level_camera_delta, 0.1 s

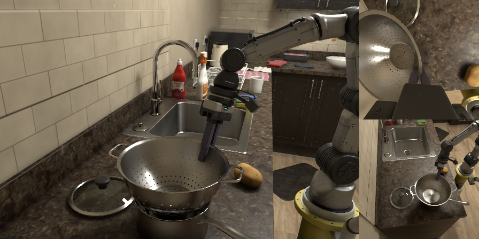R 71 339 616, -23 95 -22, 64 32 70, 8. Camera 491, 1 37 93, 100 -3 0

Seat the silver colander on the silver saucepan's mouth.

R500510500499500501492
